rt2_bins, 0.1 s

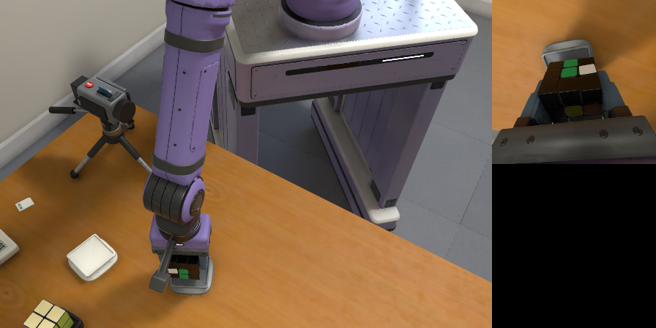R 720 -458 818, 0 0 -100, -25 -97 0, 57. Camera 1165 -443 1584, -63 14 -76, 20 98 1

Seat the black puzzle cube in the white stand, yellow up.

0 123 116 134 128 128 116 130
